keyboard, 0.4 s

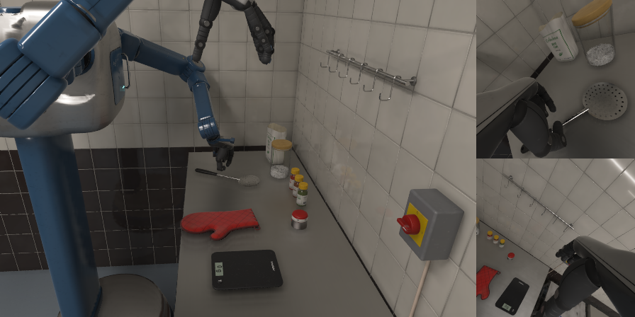R -16 118 864, 0 100 0, 100 0 9, 136, tips 21 -15 175, 30 148 177, 6 149 178, -18 150 173, -40 147 146. L -49 754 1528, 0 100 -2, -39 -1 -92, 13, tips 24 -42 155, 25 -91 156, 9 -61 106, -14 -57 94, -31 -56 85. Camera 804, 1 42 91, 100 -2 0

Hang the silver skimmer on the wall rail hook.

L> a3 f16 s2
